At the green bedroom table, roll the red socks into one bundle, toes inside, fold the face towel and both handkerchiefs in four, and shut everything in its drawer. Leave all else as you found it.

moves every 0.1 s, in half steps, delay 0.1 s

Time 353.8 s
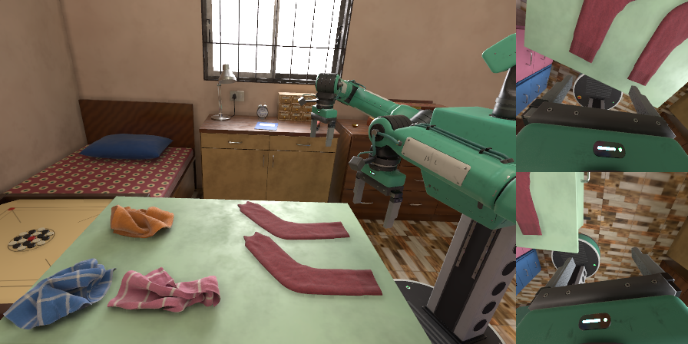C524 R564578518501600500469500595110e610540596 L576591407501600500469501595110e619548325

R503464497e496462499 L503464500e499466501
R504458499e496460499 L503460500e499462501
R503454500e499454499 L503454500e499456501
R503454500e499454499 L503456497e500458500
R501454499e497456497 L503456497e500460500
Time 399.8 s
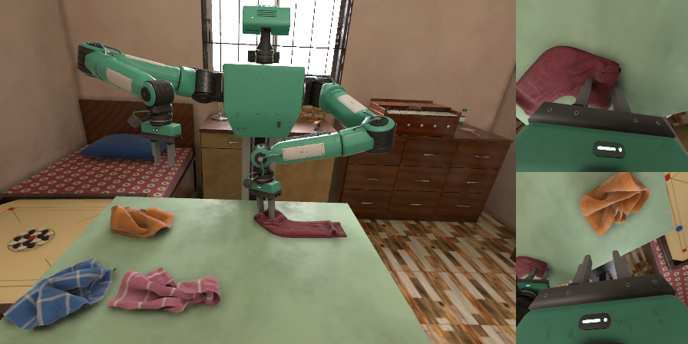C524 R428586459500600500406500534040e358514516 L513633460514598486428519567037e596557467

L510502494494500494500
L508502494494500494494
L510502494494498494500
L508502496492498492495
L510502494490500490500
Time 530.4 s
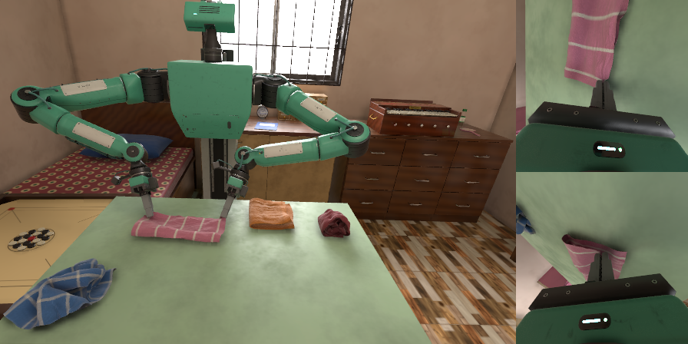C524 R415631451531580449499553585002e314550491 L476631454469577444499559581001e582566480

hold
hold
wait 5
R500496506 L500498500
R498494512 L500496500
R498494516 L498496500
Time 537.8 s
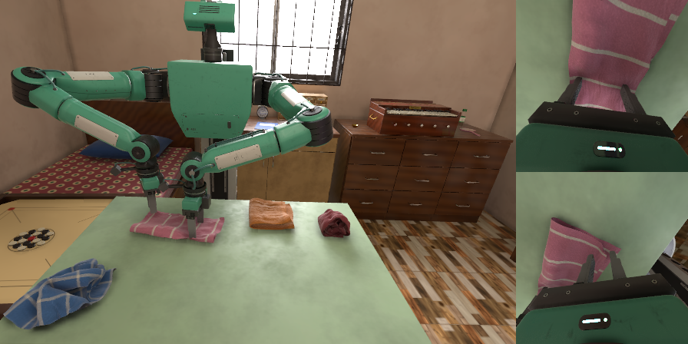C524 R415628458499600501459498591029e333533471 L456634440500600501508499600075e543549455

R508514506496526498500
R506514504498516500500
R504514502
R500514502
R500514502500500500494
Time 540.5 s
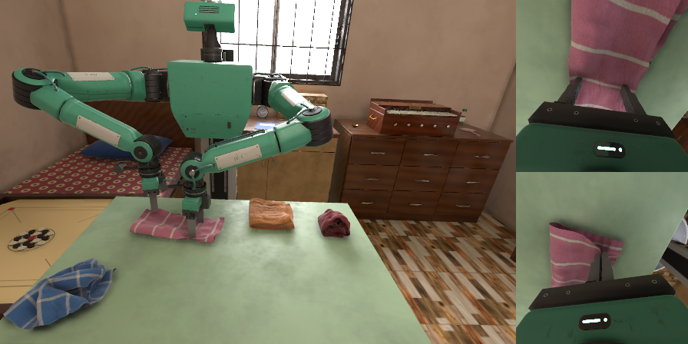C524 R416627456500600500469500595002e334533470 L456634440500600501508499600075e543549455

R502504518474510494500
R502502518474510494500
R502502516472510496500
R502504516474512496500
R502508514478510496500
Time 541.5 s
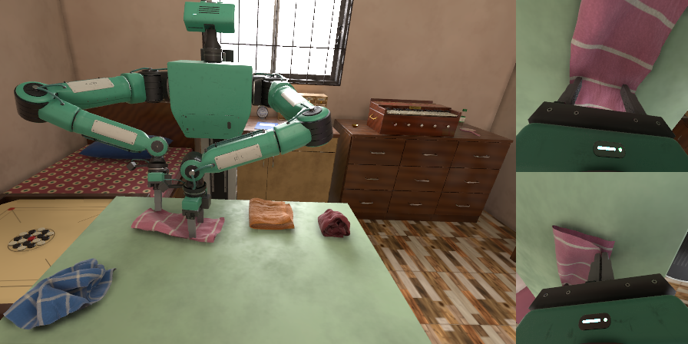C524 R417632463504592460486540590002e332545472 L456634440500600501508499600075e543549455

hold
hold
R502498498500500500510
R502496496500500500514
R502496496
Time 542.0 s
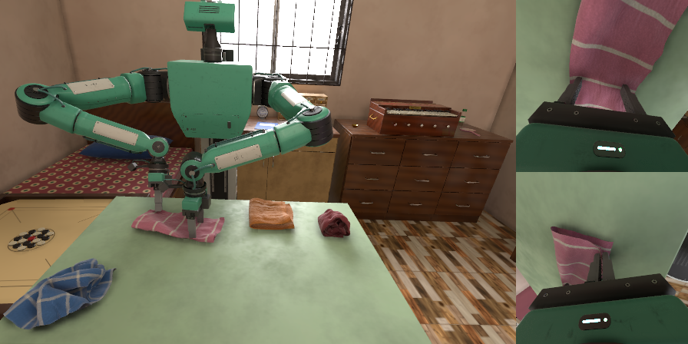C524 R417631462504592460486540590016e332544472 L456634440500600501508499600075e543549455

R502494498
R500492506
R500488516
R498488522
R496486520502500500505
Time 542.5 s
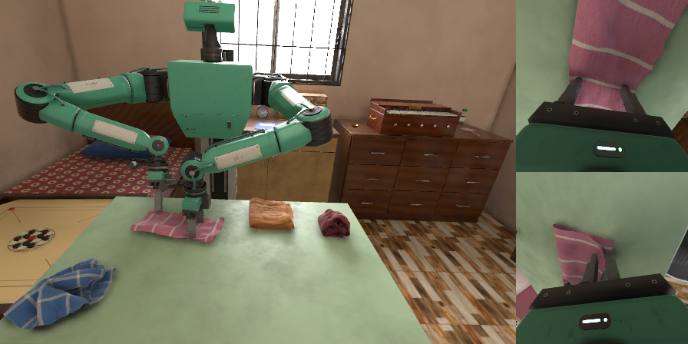C524 R417630464504591460486540590016e331544472 L456634440500600501508499600075e543549455

R486476512512494504500
R478462500524488510508
R474454494532486512500
R476456494532486510500
R484472496520490504500e494456512
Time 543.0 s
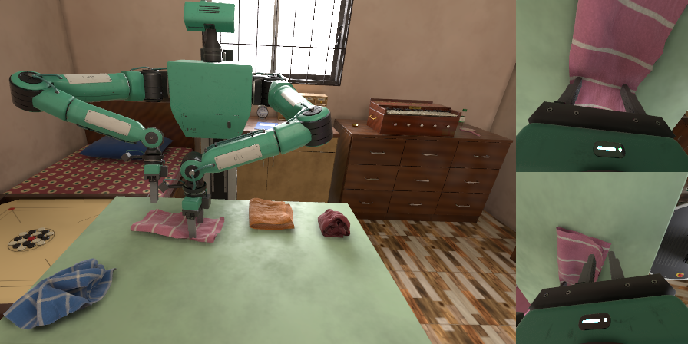C524 R412621465500598479475520595025e327531476 L456634440500600501508499600075e543549455

Re500482504
R500498502
hold
hold
hold
R480486486504502502500 L498488502498500500490
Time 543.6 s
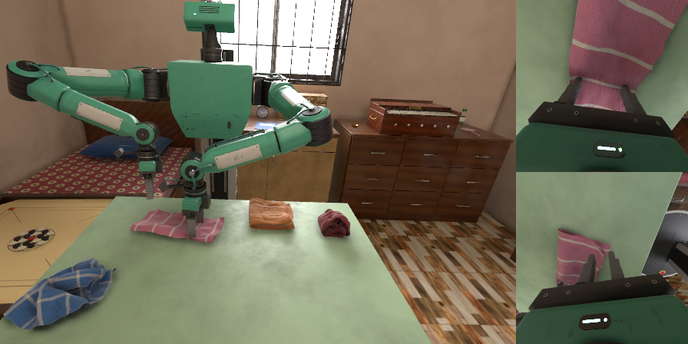C524 R411619464501598483473517595025e326528477 L456634440500600501508499600075e543549455

R460472470506502502500 L494468502498500500490
R448462462508502500500 L488456504498500502494
R448462464508502500503 L486458506498498500493
R450464462508504500500 L482470506498486500500
R450466462506504500500 L474478508498472500497
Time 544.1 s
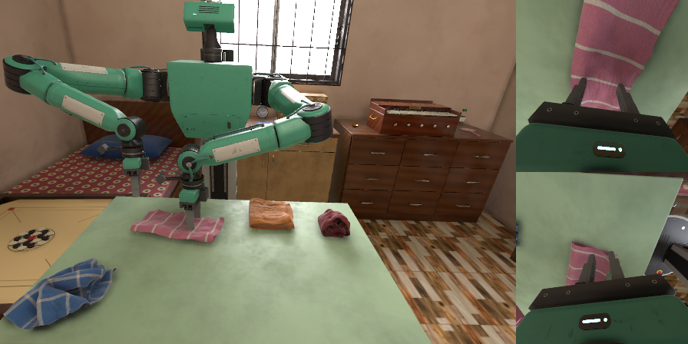C524 R399611455500599490475510596028e317523487 L453625440500600499505501600058e541545454

R450466462506502500500 L468486510500464500500e466494492
R450464464508502500500 L466492512500464498500
R452464464508502500500e490486520 L464496512498464498500
R452466462508502502500 L464496512498464500495
R458468460508502502503 L464496512498464500500
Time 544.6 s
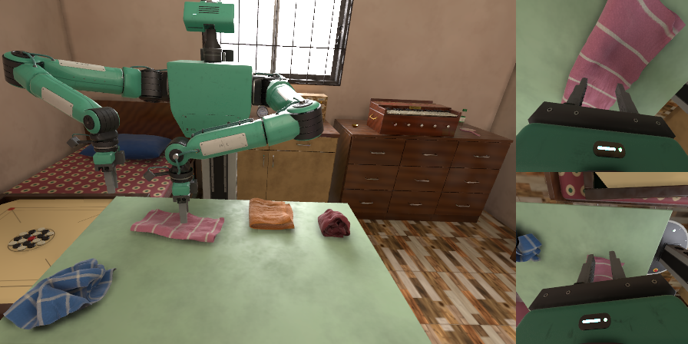C524 R387604446500600496477504597028e311520495 L444623443502600498475502597050e532544452

R462472458506504500500 L464498512498464498500
R468478456 L462496514498466498500
R472482454 L460496514498466500495
R482486450500500502500 L462496512498464500500
R486488448500502502500 L464498512498464500500e458502498
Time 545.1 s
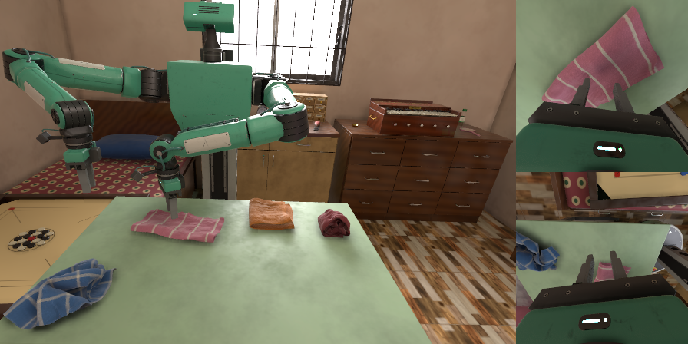C524 R377598433500600500479500598031e312520495 L433623446504600498443504582045e522546451

R488490448e522494472 L464496512498464500500
R488490448e522494472 L464496512498464500495
R490490446e524494470 L462496514498464498500
R490492448500502500503e524502470 L462498514498466498497
R490490448e524500472 L462496512498466500500
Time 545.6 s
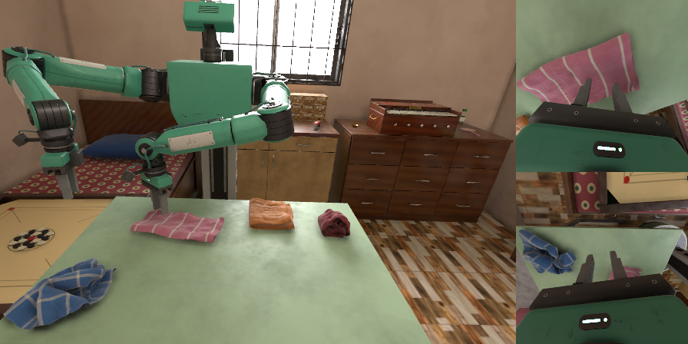C524 R374596420500600501480500598031e317519489 L424623448506600497422506562037e510546452

R490490448 L464496512498464500500
R490490448 L464496514498464500500
R488490448498502502500 L464496514498466500495
R488492448 L462496512498464498500
R490492450498502500500 L464496512498466498500
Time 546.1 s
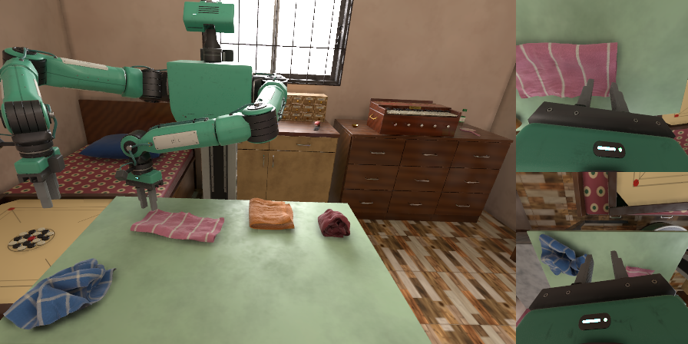C524 R370594406500600501482499598034e323519482 L414622451508600498406508534032e500548453

R496492470 L478498510498480500500
R500496490
hold
hold
L502498500500500500500
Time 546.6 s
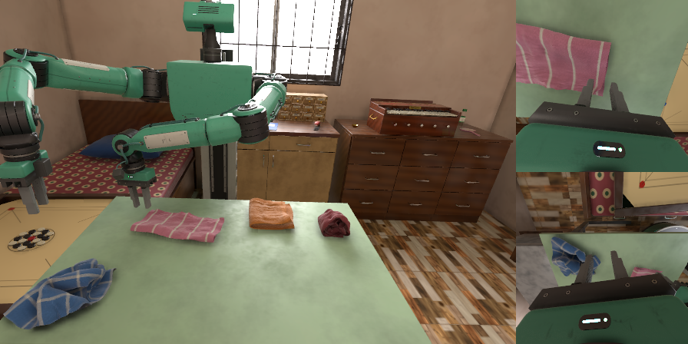C524 R369593400500600500482500598034e325520480 L410622452509600498403509522032e497549454

hold
L502506502500498502500
L506520502500496504500
L508532502502494504500
L508534502502492506500
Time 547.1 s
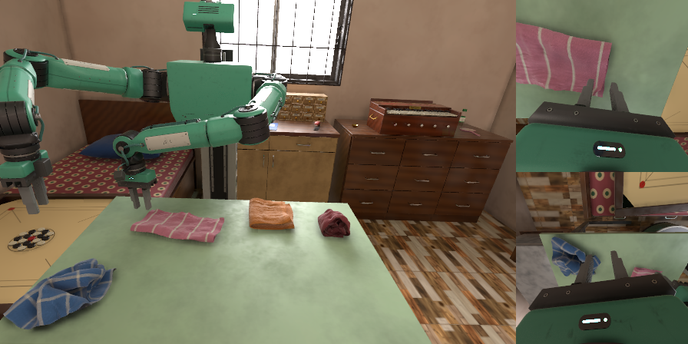C524 R369593400500600500482500598034e325520480 L411625452507600498402508520032e498551454

L506532502
L504526502
L502524502
L502522502e496506502
L504516500500498500495e496504502
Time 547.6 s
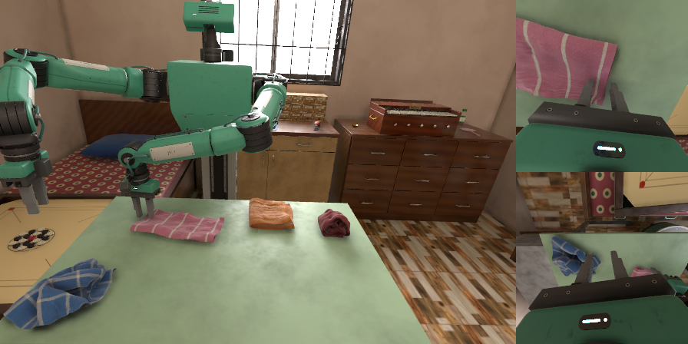C524 R369593400500600500482500598034e325520480 L411634452505600499402505517032e499556454

L504506500
L508504500498500498491
L510504498
L510504498500500496493
R502496502 L514504498
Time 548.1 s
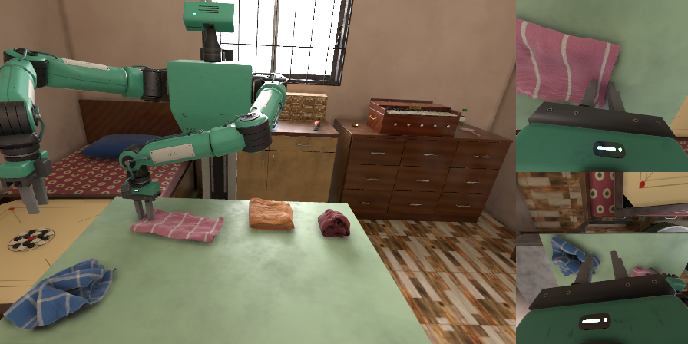C524 R369593400500600500482500598034e325519480 L412634452506600499402506517016e499555454

L512504500498500496495
L512504500498500494500
L508504502498500494494
L508502500500500494494
L506502502500500496500
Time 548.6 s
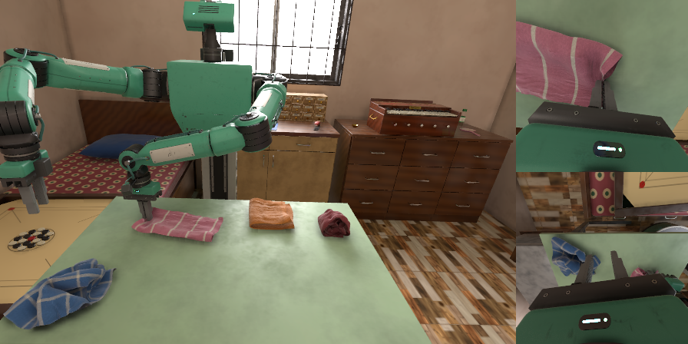C524 R369593400500600500482500598034e325519480 L414634452509600498402510517003e498555454

hold
hold
hold
L506484502500500506500
L508464502502500512500
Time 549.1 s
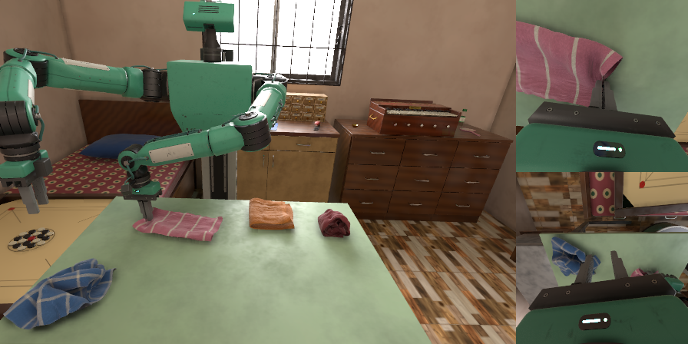C524 R369593400500600500482500598034e325519480 L414632452508600498402508517003e499554454

L510452500502500516500
L512452500502500516500
L518454498502498516500
L522454496502498516500
L526458496502500516500e556488496
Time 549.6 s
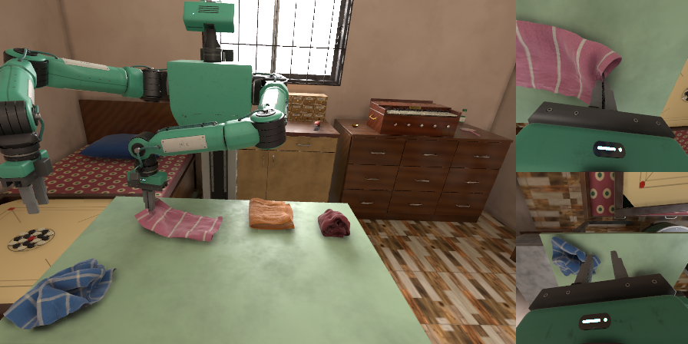C524 R369593400500600500482500598034e325519480 L418620451494600500401494516003e512551452

L530462496504500514500e558490498
L532464496504498516500e562494500
L536468496502498516500
L538470494502500516500
L542474492502500516500
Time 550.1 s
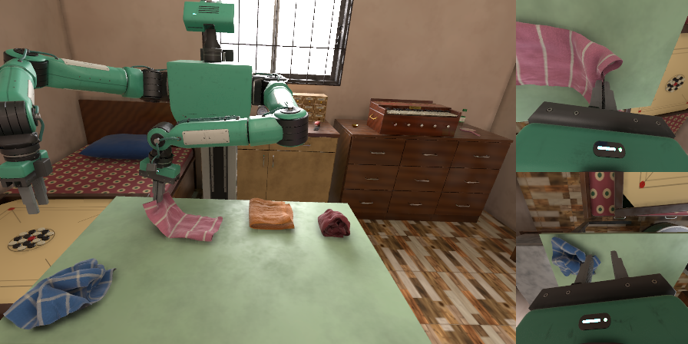C524 R369593400500600500482500598034e325519480 L427612449480598502403479515003e529549452

L544480492502500516500
L546484494502500514500
L546488494502498514500
L548490492502498516500
L550494490502500516500
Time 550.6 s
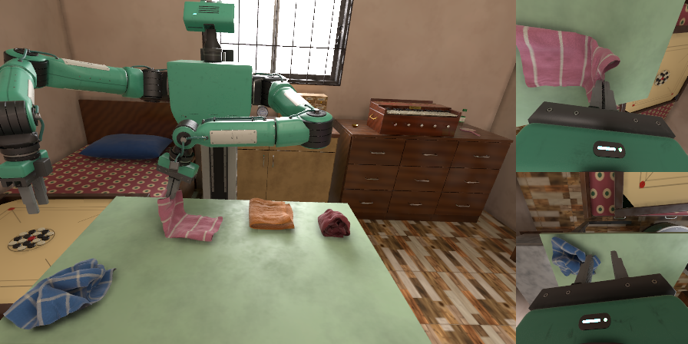C524 R369593400500600500482500598034e325519480 L439608446466594504407466514003e547552456

L552500490502500516500e570514528
L548506492504500516500
L548508492504500516500
L548512492502498514500
L548518492502498514500
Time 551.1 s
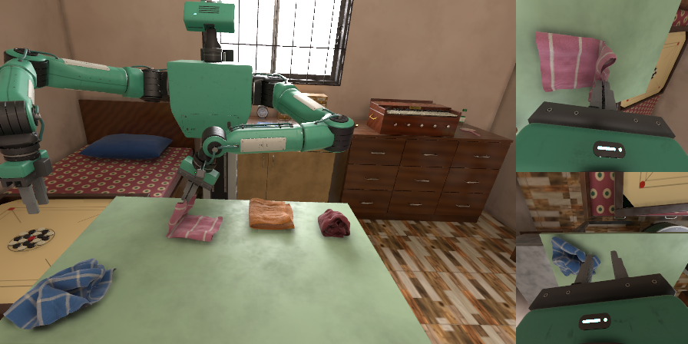C524 R369593400500600500482500598034e325519480 L451611444454588506412453512003e565556465

L546522492502500516500
L544524492502500516500
L540528494502498516500
L536530494502498516500
L534534494502498516500
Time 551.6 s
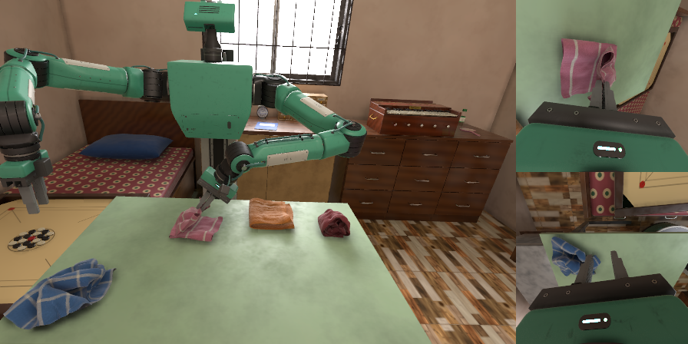C524 R369593400500600500482500598034e325520480 L461617442442581507419442510003e577564475

L532532494500500514500
L520522500500500508500
hold
L500500502
hold
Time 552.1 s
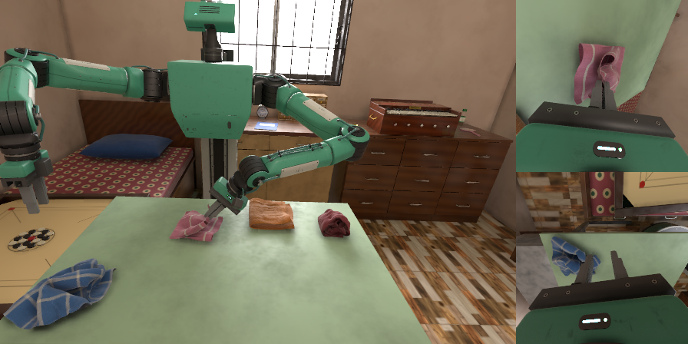C524 R369593400500600500482500598034e325519480 L465622441437577507423437510003e581568480

L502502500500500502500
L512518500502500508500e506510510
L522534498502498512500
L520532498
L512522500500500504500
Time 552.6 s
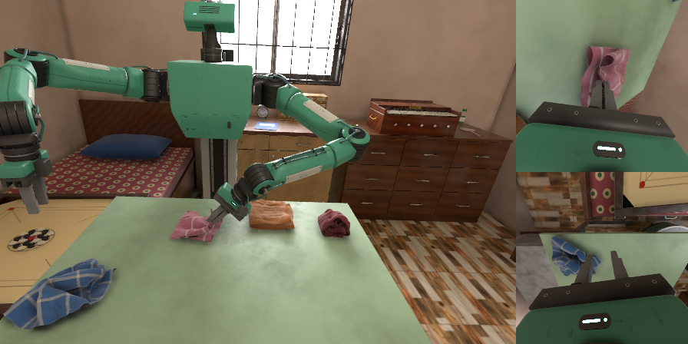C524 R369593400500600500482500598034e325520480 L468628440432573508427432509003e584571483

L508516500
L506516500
L504508500
L502502502
hold
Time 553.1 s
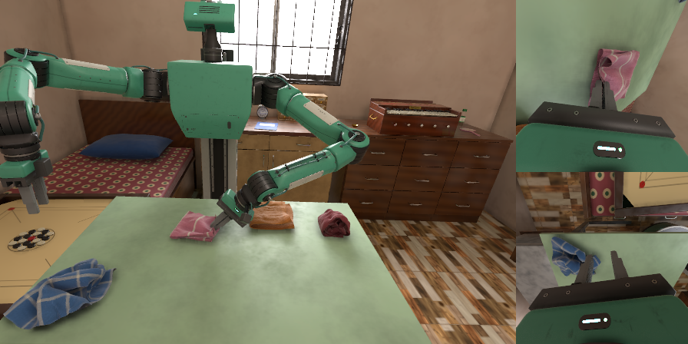C524 R369593400500600500482500598034e325520480 L469631440432573508427432509003e584573484

hold
hold
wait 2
L500496502
hold
hold
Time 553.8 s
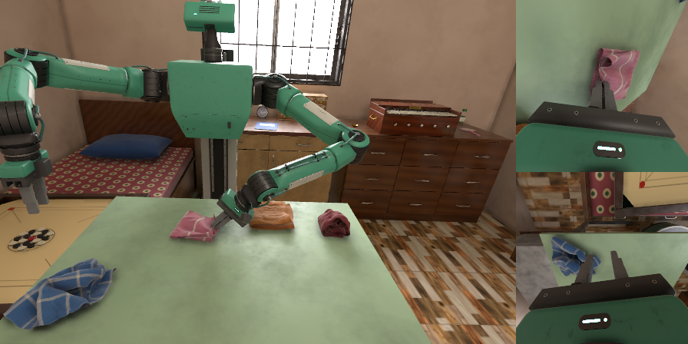C524 R369593400500600500482500598034e325520480 L469631440432573508427432509003e584572484

hold
L498494502500500500509
L494492502500500500521
L492490502
L494492502
L504488502
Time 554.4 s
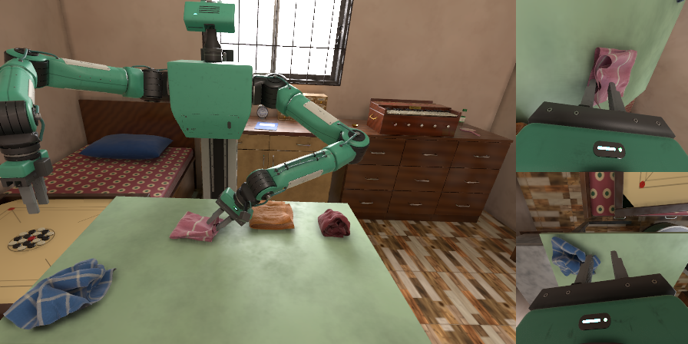C524 R369593400500600500482500598034e325520480 L468629440432573508427432509024e583572484

L516486500
L524486500
L524484500
L522476500
L522464498500500500503
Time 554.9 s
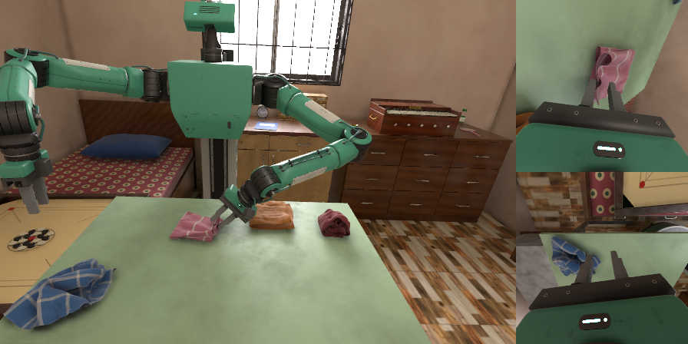C524 R369593400500600500482500598034e325520480 L472626440432573508427432509024e587570486

L522458498
L520458500
L514474502
hold
hold
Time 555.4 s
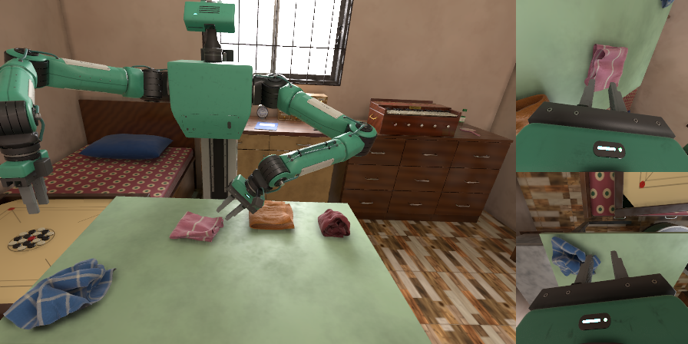C524 R369593400500600500482500598034e325520480 L477618439432573508427432509027e590566488

hold
hold
L500498502
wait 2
R520506500500508500500 L502486500490510498500
R538516498500518500500 L506474500480520494500e498480490
R548520496500520500500 L508468498476526494500e498476488
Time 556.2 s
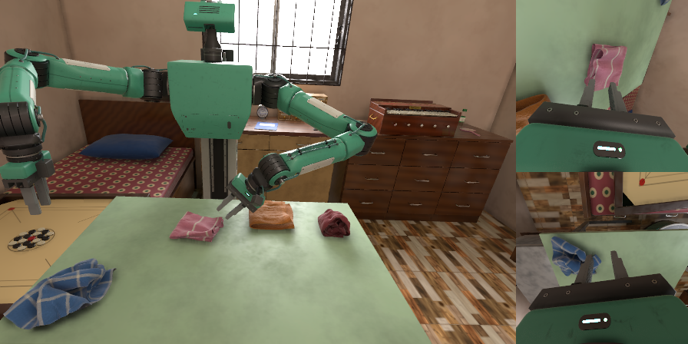C524 R373595400500600500488500599034e327520478 L477615439434575507427434518027e590564487

R546518496500520500500 L508470498476526494503
R548518496500522500500 L506470498474526492500
R548518496500522500500e536500472 L506470500474526492500
R548518498500522500500 L506468500476526494500
R548518496500522500500 L508468498476526494500
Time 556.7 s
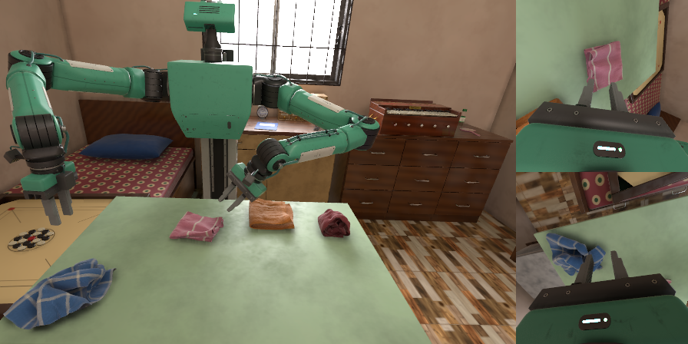C524 R386601398500600500509500600034e334520472 L479607438441580505433447551030e590559486

R548518496500520500500 L506470498476526494500
R548518496498520498500 L506470498474526492500
R546518496498522498500 L506470498474526492500
R546518498500522500500 L506468498476524494503
R548518496500520500500 L506468498476524494500
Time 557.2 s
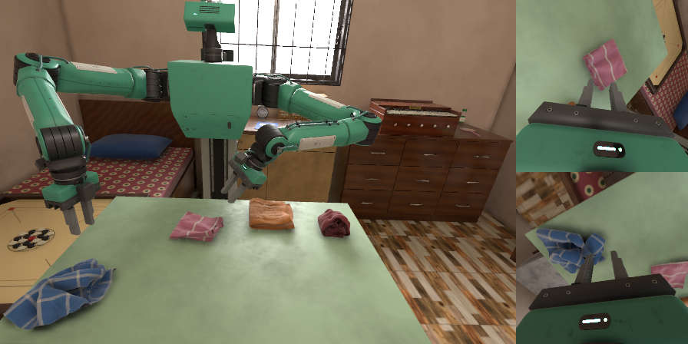C524 R399606396500600500528500596034e342522466 L481599437446584499445465576033e591555485

R548518496500520500500 L506468498476526494500
R546518496500522500500 L506468498474526494500
R546518498500522500500 L506468498474526492500
R546518498498520500500 L506468498476526492500
R544518496498520498500 L504470498478524494500e500480496
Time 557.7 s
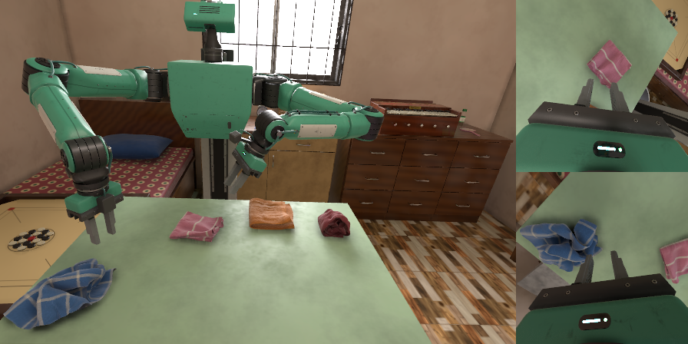C524 R410611395499600500544500590034e352525461 L483592436450586493461485591033e591551485

R528512498e530506486 L502482498486514496500
R508502502500504500500 L500492500
R500496502
L498498504500500500500
R498502500500498500497
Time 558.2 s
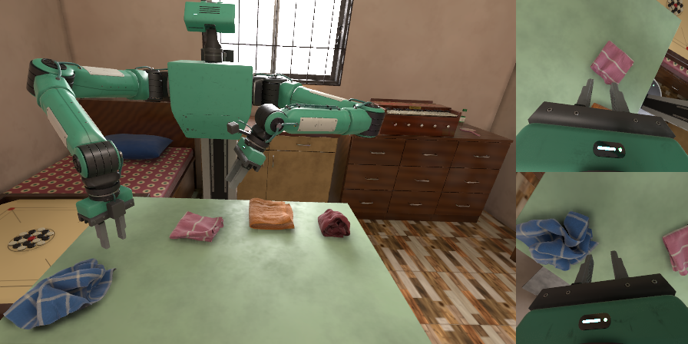C524 R413612395500600500549500587034e355525459 L483590436451587491467491594033e591549484

R498526496498490500500
R498552490496482502500
R496566488496478502500
R498564486496478502500
R498552492498486500500
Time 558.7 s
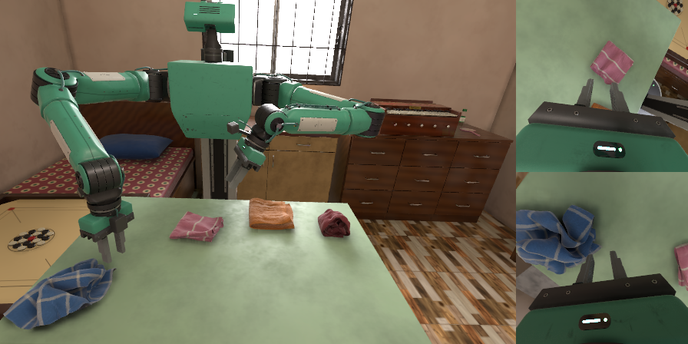C524 R413627391499600498535503594031e358533457 L483590436451587491467491594033e591549484

R500542500498494500500
R498534502
R498530502498500500493
R498518500
R498508498498500500494
